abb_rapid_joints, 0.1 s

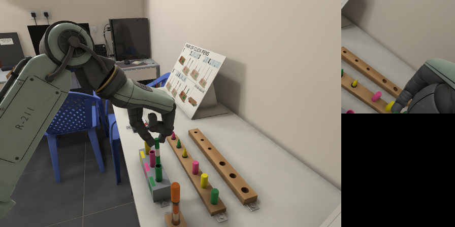R joints -62 5 126 -25 -96 29, 367 389 176, 8 4 -100, 92 39 8, 0, tips 20 43 148, 22 69 150, 8 54 76, -13 51 68. Torso joints 685. Camera 435 -18 450, -7 89 -45, 100 7 -2
MoveAbsJ [-62.4,5.0,126.2,-25.1,-95.9,28.9], vmax, fine, tool0;
g_MoveTo 0.0;
Set_thumb [19.8,43.3,148.3];
Set_index [22.0,68.8,149.9];
Set_middle [8.0,54.0,76.2];
Set_ring [-13.4,50.8,67.6];
Set_torso [685.4];

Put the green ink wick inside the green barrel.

MoveAbsJ [-62.4,4.6,125.7,-25.1,-95.2,29.2], vmax, fine, tool0;
Set_thumb [21.3,52.5,145.3];
Set_index [23.3,59.7,147.0];
Set_middle [8.0,54.0,76.0];
Set_ring [-13.4,50.6,68.1];
